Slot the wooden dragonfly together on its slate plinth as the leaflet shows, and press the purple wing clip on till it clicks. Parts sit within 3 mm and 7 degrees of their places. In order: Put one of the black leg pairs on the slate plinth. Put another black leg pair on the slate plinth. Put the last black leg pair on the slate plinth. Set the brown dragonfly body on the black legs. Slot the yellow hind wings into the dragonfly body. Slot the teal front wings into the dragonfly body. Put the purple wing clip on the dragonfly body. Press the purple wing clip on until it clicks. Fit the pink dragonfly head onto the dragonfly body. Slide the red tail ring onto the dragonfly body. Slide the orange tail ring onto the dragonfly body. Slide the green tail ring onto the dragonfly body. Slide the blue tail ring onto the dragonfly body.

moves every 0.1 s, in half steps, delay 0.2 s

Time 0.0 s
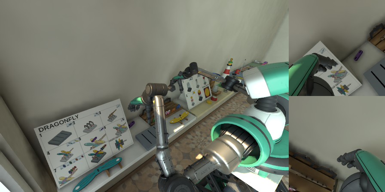C532 R564617474499600500444500583096t515488623i521606624m504606625r487607622l472604602e659598465 L501605375499600500557501418096t515512623i521394624m504394625r487393622l472396602e529618300

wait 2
Ri501500500r500489501l500498501
Ri502500500m501500500r500458494l502476507
Ri502500500m502500500r502437467l506446496
Rm502500500r503449447l507439468
Rr502477457l505461455
Rl501489465
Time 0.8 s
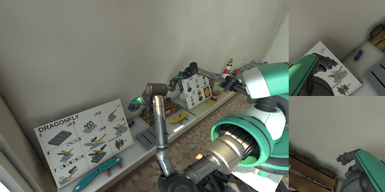C532 R564617474499600500444500583096t515488623i523605624m505606625r488550603l476563606e659598465 L501605375500600500557501418096t515512623i521394624m504394625r487393622l472396602e529618300

Rr500500496l500500486
Ri501498501r500501495l500501493
R500496500t500506501i500491501m500494500
R500494500t500511501i500486501m500488500
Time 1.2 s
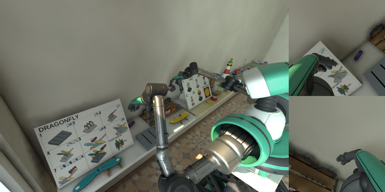C532 R564617474499600500444500583096t515488623i523606624m506606625r490540570l478538563e659598465 L501605375500600500557501418096t515512623i521394624m504394625r487393622l472396602e529618300

R500492500t500511501i500488500m500488500r500500499
Rt500512500i500490500m500488500
R502498499t500513500i500489500m500488500
Rt500513500i500489500m500488500
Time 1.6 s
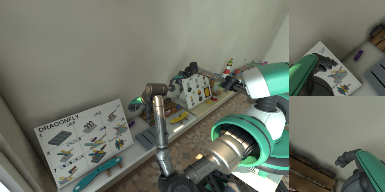C532 R564616474499600500444500583078t515499624i523591625m506594625r490540566l478539559e659597465 L500605375500600500557501418096t515512623i521394624m504394625r487393622l472396602e529618300

Rt500513500i500489500m500488500
Rt500511500i500488500m500488500 L502498499
R500490500t500510500i500488500m500488500e503484498 L502490499e501494502
R502474499t500509500i500487500m500488500e508458495 L503476498e501482502
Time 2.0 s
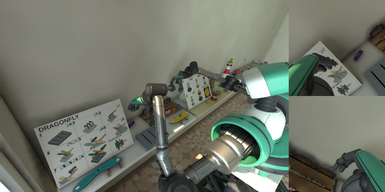C532 R564616474499600500444500583048t515515624i523577626m506579625r490540566l478539559e659597465 L501605375500600500557501418096t515512623i521394624m504394625r487393622l472396602e529618300

R502456496501500502500t500509500i500494500m500488500e513436490 L502460496501500502500e503466501
R502448496t500510500i500494500m500495500e512430485 L502448496e503454498
R502440499t500506500m500495500e508424483 L502440499e502440496
R502446499t500502499i500495499m500497499r500500499e507430484 L502446499e503442493
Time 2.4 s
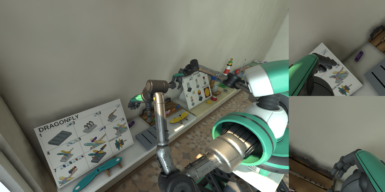C532 R564610473499600500444499583023t515526624i523564626m506564626r490540566l478539559e661586463 L501599375499600501557501418096t515512623i521394624m504394625r487393622l472396602e530612300

R500458500t501506498i500494498m500494498r500500497l501501498e506444487 L500458500e506454494
R500462500t500502500i500499500m500499500r501500500l501500500e506448487 L499460503e506456494
R498458501t500501500i500500501r500500501e506444487 L499456503e504452495
R500458500t500504500i500499500m500499500r500500499l500500499e504446488 L500458500e504454495
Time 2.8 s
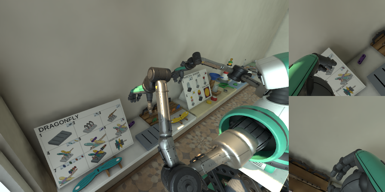C532 R565599473499600500444499583011t516533623i524558624m506559624r490540565l479539558e662573460 L501588375499600501557501418096t515512623i521394624m504394625r487393622l472396602e530600299

R500462500t500500501i500501500m500501500r500500501l500500501e504450488 L500460500e504458495
R500462500i500502500e503450489 L500460500e504456495
R499464503r500500501e503452489 L499464503e503458498
R499470503e503454489 L499470503e504466500
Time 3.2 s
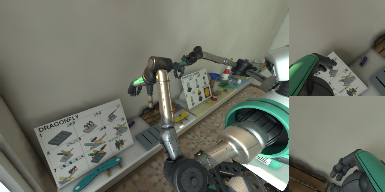C532 R564590473499600500444499583010t516534624i524559625m506560625r490540565l479539559e663561457 L501579375499600501557501418096t515512623i521394624m504394625r487393622l472396602e531590298

R499480503e504460491 L499478503e506476501
Re502476496 Le503490505
R500500500499500498500 L500500500499500498500
hold
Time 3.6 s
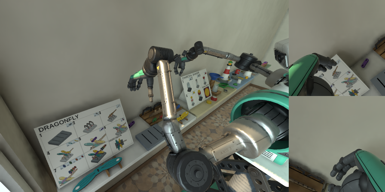C532 R564585474499600500444499583013t515533625i524561625m506561625r490540566l479539560e663554456 L501573375499600501557501418096t515512623i521394624m504394625r487393622l472396602e532585298

hold
L500496500
hold
B500504501
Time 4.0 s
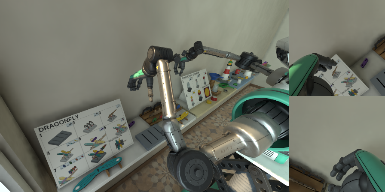C532 R564585474500600500444500583013t515533625i524561625m506561625r490540566l479539560e663553455 L500574375500600500557500418096t515512623i521394624m504394625r487393622l472396602e532585298

B499511502
B499519503
B499526504
B498534506
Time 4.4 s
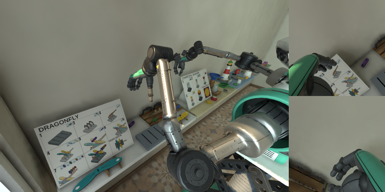C532 R562585472500600499444500583013t515533625i524561625m506561625r490540566l479539560e659553453 L499573374500600500557500418096t515512623i521394624m504394625r487393622l472396602e529584295

B497540507
B497545508
B498549508
B497552509
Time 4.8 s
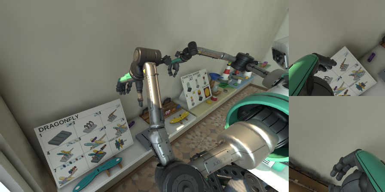C532 R548585461500600500442500581013t515533625i524561625m506561625r490540566l479539560e644553443 L486573361500600500559500419096t515512623i521394624m504394625r487393622l472396602e517584283

B497554509
B497554509
B497553509
B497551509
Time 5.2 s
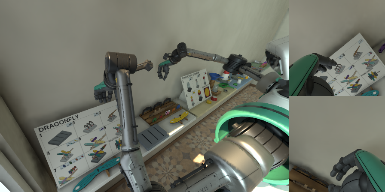C532 R527585445500600500440500580013t515533625i524561625m506561625r490540566l479539560e624553429 L468573344500600500561500421096t515512623i521394624m504394625r487393622l472396602e501584266

B497548508
B498543508
B498538507
B498531505
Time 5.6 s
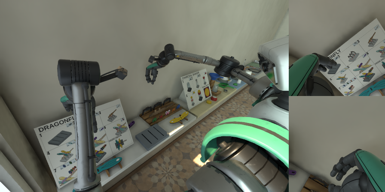C532 R508585429500600500438500578013t515533625i524561625m506561625r490540566l479539560e606553416 L452573326500600500563500422096t515512623i521394624m504394625r487393622l472396602e487584250

B498524504
B499516503
B500509502
hold
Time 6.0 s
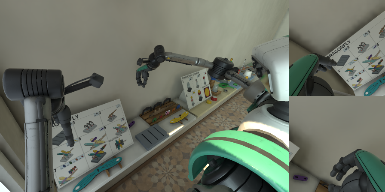C532 R497585419500600500437500577013t515533625i524561625m506561625r490540566l479539560e597553409 L442574315500600501564500423096t515512623i521394624m504394625r487393622l472396602e480584241

hold
hold
hold
hold
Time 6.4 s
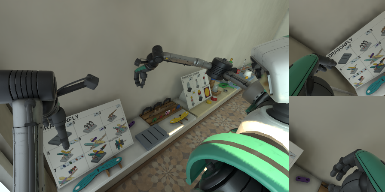C532 R496585419500600500437500577013t515533625i524561625m506561625r490540566l479539560e596553409 L442573315500600500564500423096t515512623i521394624m504394625r487393622l472396602e480584241

hold
hold
hold
E496502
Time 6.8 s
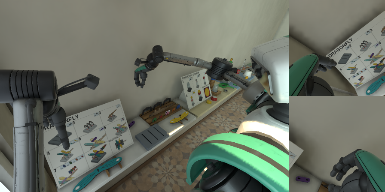C532 R496585418500600500437500577013t515533625i524561625m506561625r490540566l479539560e596553409 L442573315500600500564500423096t515512623i521394624m504394625r487393622l472396602e480584241

E476514
E445531
E413549
E396559
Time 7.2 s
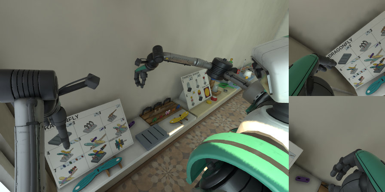C532 R496585419500600500437500577013t515533625i524561625m506561625r490540566l479539560e596553409 L442573315500600500564500423096t515512623i521394624m504394625r487393622l472396602e480584241

E399557
E424543
hold
hold
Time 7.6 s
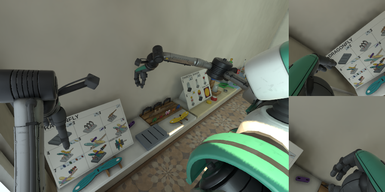C532 R496585419500600500437500577013t515533625i524561625m506561625r490540566l479539560e596553409 L442573315500600500564500423096t515512623i521394624m504394625r487393622l472396602e480584241

hold
hold
hold
hold
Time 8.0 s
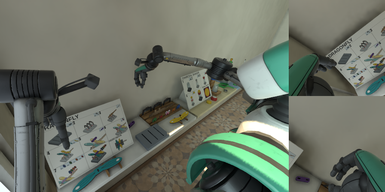C532 R496585419500600500437500577013t515533625i524561625m506561625r490540566l479539560e596553409 L442573315500600500564500423096t515512623i521394624m504394625r487393622l472396602e480584241

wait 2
R497504493495500504500
R489508484487502511500
R482514472476506516500e502512504
R474518458466508521500e504516505
R468518448453510528500e508520507
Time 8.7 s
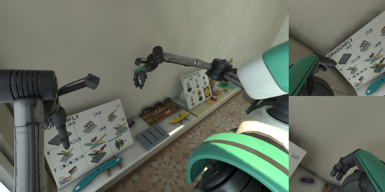C532 R494587415493599491438503578013t515533625i524561625m506561625r490540566l479539560e597555410 L442573315500600500564500423096t515512623i521394624m504394625r487393622l472396602e480584241

R463512438441514532500e509528508
R461504430430520535500e509534508
R460496427417526536500e515542509
R462478428405532538500e517544510
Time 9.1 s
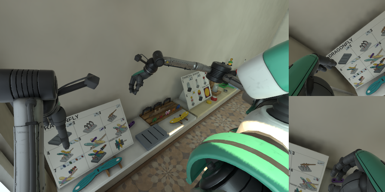C532 R485589401470584455443523579013t515533625i524561625m506561625r490540566l479539560e598561411 L442573315500600500564500423096t515512623i521394624m504394625r487393622l472396602e480584241

R466462437390536534500e524548510
R472448453379540530500e525552508
R477436477368542525500e525554506
R486430503359544520500e530556504
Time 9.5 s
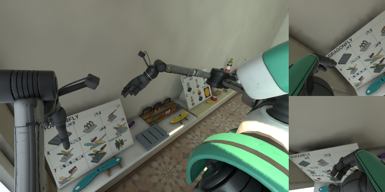C532 R477580386440524424452565559013t515533625i524561625m506561625r490540566l479539560e602570413 L442573315500600500564500423096t515512623i521394624m504394625r487393622l472396602e480584241

R495432535350544517500e531558503
R505442566345542513500e535558500
R516462594339540510500e537558497
R526488616337538511500e536558494
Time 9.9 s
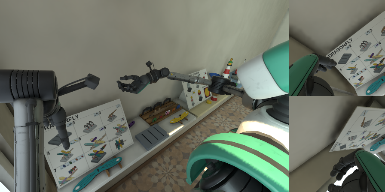C532 R474563394421449465450586487013t515533625i524561625m506561625r490540566l479539560e608581413 L442573315500600500564500423096t515512623i521394624m504394625r487393622l472396602e480585241

R536516627336536513500
R545546630337534514500
R555572625342534517500e539552486
R563596613349536518500e539548486
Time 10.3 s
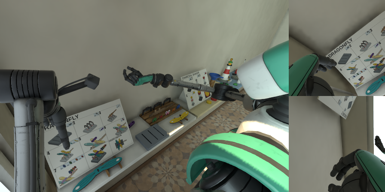C532 R480563419426448543436536432013t515533625i524561625m506561625r490540566l479539560e614589413 L442573315500600500564500423096t515512623i521394624m504394625r487393622l472396602e480585241

R568608597357538521500e537542485
R570620577365540521500e535538484
R572622558377542521500e535532484
R574622540390544520500e533530485
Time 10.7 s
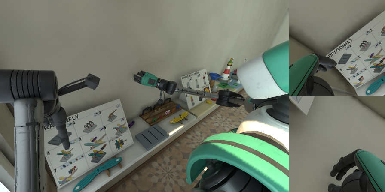C532 R496590445448523582421451464013t515533625i524561625m506561625r490540566l479539560e624600409 L442573315500600500564500423096t515512623i521394624m504394625r487393622l472396602e480584241

R571614526403544518500e529526487
R566602514416542515500e526520488
R560590506428540510500e522516490
R552574499441536509500e518512490
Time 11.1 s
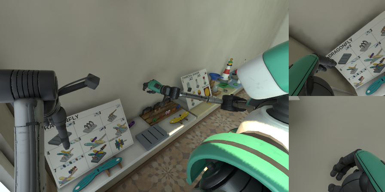C532 R511616450464571560428438530013t515533625i524561625m506561625r490540566l479539560e631605407 L442573315500600500564500423096t515512623i521394624m504394625r487393622l472396602e480585241

R544560494452530506500e516510493
R534542495465522504500e513506494
R522530495477516503500e508504495
R511512497490508501500
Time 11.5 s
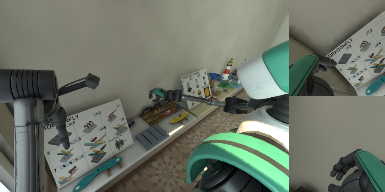C532 R520630449470587538441452565013t515533625i524561625m506561625r490540566l479539560e635607405 L442573315500600500564500423096t515512623i521394624m504394625r487393622l472396602e480585241

R504504498
hold
R500500500
hold
Re496510495
R498498499e491530480
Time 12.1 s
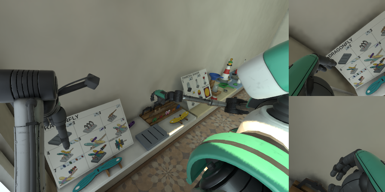C532 R522632448471589535444454569013t515533625i524561625m506561625r490540566l479539560e635607405 L442573315500600500564500423096t515512623i521394624m504394625r487393622l472396602e480584241

Re486548466
R500498500e482554456
Re478554452
R500498500e473552448
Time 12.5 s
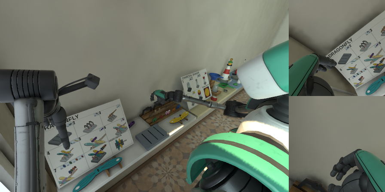C532 R522632448471589535443455569013t515533625i524561625m506561625r490540566l479539560e633616399 L442573315500600500564500423096t515512623i521394624m504394625r487393622l472396602e480584241

R500498500e468550445
Re467544447
hold
hold
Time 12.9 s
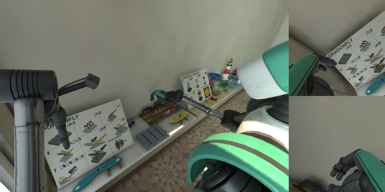C532 R522632448471589535443455569013t515533625i524561625m506561625r490540566l479539560e627626388 L442573315500600500564500423096t515512623i521394624m504394625r487393622l472396602e480584241

hold
R502500501
hold
R496502507
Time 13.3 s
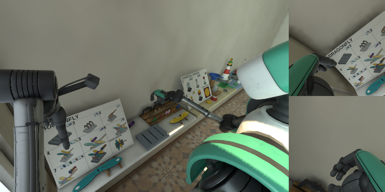C532 R522632448471589535443455569013t515533625i524561625m506561625r490540566l479539560e626627387 L442573315500600500564500423096t515512623i521394624m504394625r487393622l472396602e480584241

R483506520
R472522535
R466550545
R468568541
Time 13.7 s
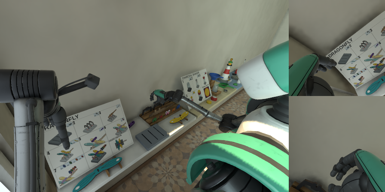C532 R520632450471589535443455569013t515533625i524561625m506561625r490540566l479539560e625626387 L442573315500600500564500423096t515512623i521394624m504394625r487393622l472396602e480584241

R478566524
R490546508
R499522502
hold
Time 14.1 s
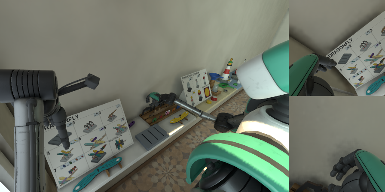C532 R514644458472589535443455569013t515533625i524561625m506561625r490540566l479539560e618625387 L442573315500600500564500423096t515512623i521394624m504394625r487393622l472396602e480584241

hold
hold
R497510510
R491522518500502500500
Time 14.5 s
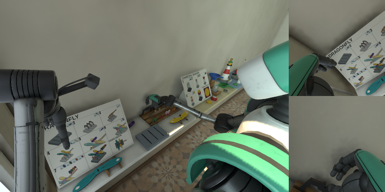C532 R514647458471589535443455569013t515533625i524561625m506561625r490540566l479539560e618626387 L442573315500600500564500423096t515512623i521394624m504394625r487393622l472396602e480584241

R490530520
R493534515
R498532508
R500532504
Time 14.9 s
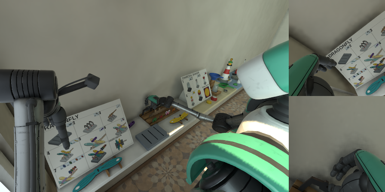C532 R512652461471589536444454569012t515533625i524561625m506559625r490540566l479539560e615625386 L442573315500600500564500423096t515512623i521394624m504394625r487393622l472396602e480584241

R498530503
R498526503497500498500t500504500i500497500m500499501
R500516504490500494500t500507500i500495500m500497501
R501506503482500487500i500495500m500496501
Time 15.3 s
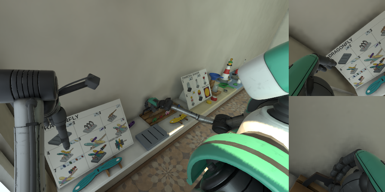C532 R513658461471589536444454569011t515533625i524560626m506559625r490540566l479539560e614626385 L442573314500600500564500423096t515512623i521394624m504394625r487393622l472396602e480584241

R503500499478500482500i500494500
R503500499478500482500t500500499i500494499m500501499
R502500501487500487500t500505498i500498499m500498498
Rt500511497i499498499m500497499r500500499l500500499
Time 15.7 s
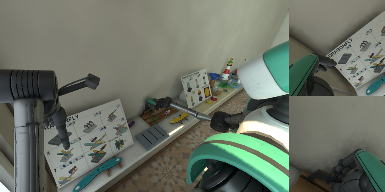C532 R513659461480595524441469574003t515536625i524555626m506555626r490540566l479539560e611622389 L442573315500600500564500423096t515512623i521394624m504394625r487393622l472396602e480584241

R499502502t501516495i499498498m500497499r500500497l500500497
Rt501516495i499495498m500495498l501500497
R500498500r500500497
R502486497r500500497l501501497
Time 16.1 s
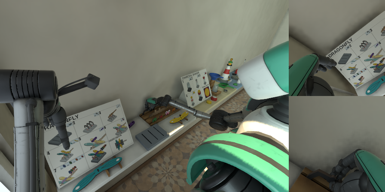C532 R513659461482596523440471575001t515538625i524555625m506555626r490540564l479539557e611622390 L442573315500600500564500423096t515512623i521394624m504394625r487393622l472396602e480584241

R504472493498498499500t501514496i498494498m499494497
R506466487498492499500r500500497l500500498
R504470479497486498500r500500497l500500498
R501476463498476496500
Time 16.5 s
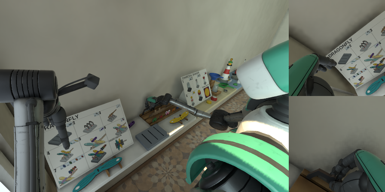C532 R514654459482596521438472573001t515539625i524556626m506555626r490540561l479540554e613622390 L442573315500600500564500423096t515512623i521394624m504394625r487393622l472396602e480584241

R498482452496468495500
R497486447496464495500t501513495r499501498l500501498
R495488446496462495500
R495490446496462495500
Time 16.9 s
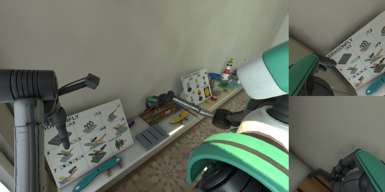C532 R514650450481597516424476560001t515539625i523556626m506555626r490540558l479540552e618621392 L442573315500600500564500423096t515512623i521394624m504394625r487393622l472396602e480584241

R495490446496462495500m500494497r500501499l500501499
R495490446496462495500
R495492446496462495500
R495492446496462495500r500502499
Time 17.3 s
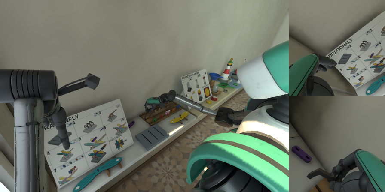C532 R513648438482598509409480537001t515539625i523556626m506555625r490541556l478541551e621619395 L442573315500600500564500423096t515512623i521394624m504394625r487393622l472396602e480584241

R495494446496462495500
R494494447496464495500
R494494445494464494500
R494496445494462494500
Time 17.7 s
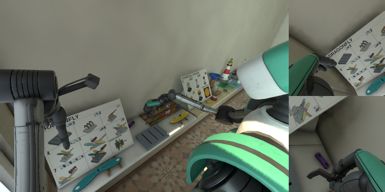C532 R512647427484599502402484512001t515539625i523556626m506555625r490543556l478542551e621618397 L442573315500600500564500423096t515512623i521394624m504394625r487393622l472396602e480584241

R495496446496462495500
R495498446496464495500
R494500445496464495500
R494500445496464495500
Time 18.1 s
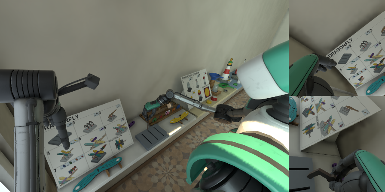C532 R511646415488599495402487485001t515539625i523556626m506555625r490543556l478542551e618616397 L442573315500600500564500423096t515512623i521394624m504394625r487393622l472396602e480584241

R494500445496464495500
R494504445496462495500
R493506446497462493500
R494512447497464493500
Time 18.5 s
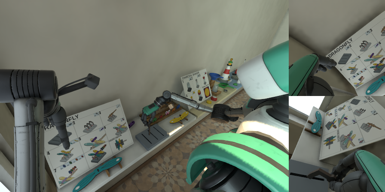C532 R510647403493599490409490460001t515539625i523556626m506555625r490543556l478542551e613615397 L442573315500600500564500423096t515512623i521394624m504394625r487393622l472396602e480584241

R496514453496468495500
R496518467498474496500
R497516482497482498500
R500512493498490499500
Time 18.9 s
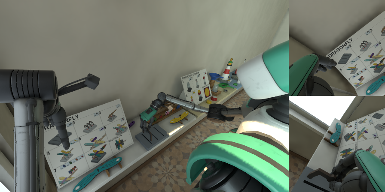C532 R509650393500599488421492440001t515539625i523556626m506555625r490543556l478542551e606614396 L442573315500600500564500423096t515512623i521394624m504394625r487393622l472396602e480584241

hold
hold
hold
R500500504
R501502510502498501500
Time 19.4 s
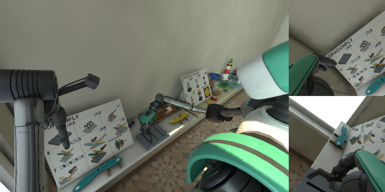C532 R509651392501599487423492436001t515539625i523556626m506555625r490543556l478542551e605614395 L442573315500600500564500423096t515512623i521394624m504394625r487393622l472396602e480584241

R500502512502496501500
R501504510
R501506505500498500500
R501508503
